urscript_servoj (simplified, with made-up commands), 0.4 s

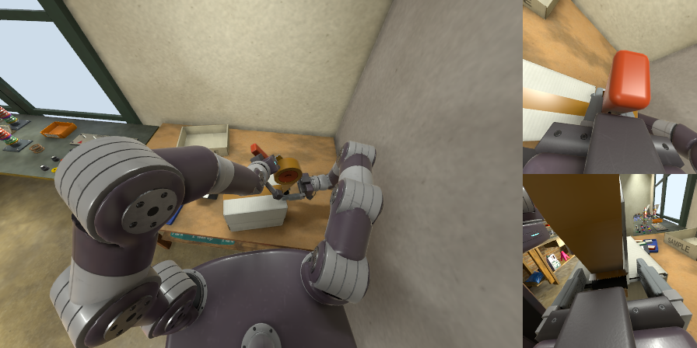R joints 28 64 20 82 -117 -94 12, 418 -157 208, 2 100 -4, 100 -2 0, 94. L joints -45 0 27 118 38 -24 16, 427 -96 374, 73 -37 -57, -1 -84 54, 26. Torso joints 785. Base. Camera 14 -11 863, 60 -8 -80, -13 -99 0
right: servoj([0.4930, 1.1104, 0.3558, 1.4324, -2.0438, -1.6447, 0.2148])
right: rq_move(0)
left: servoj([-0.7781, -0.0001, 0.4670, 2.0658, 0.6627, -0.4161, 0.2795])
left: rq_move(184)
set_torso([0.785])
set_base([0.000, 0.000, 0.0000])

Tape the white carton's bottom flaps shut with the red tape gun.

right: servoj([0.4922, 1.1166, 0.3566, 1.4263, -2.0478, -1.6229, 0.2122])
left: servoj([-0.6399, -0.1304, 0.6396, 2.0914, 0.2141, -0.4774, 0.6957])
left: rq_move(255)
set_torso([0.787])
set_base([0.000, 0.000, -0.0001])
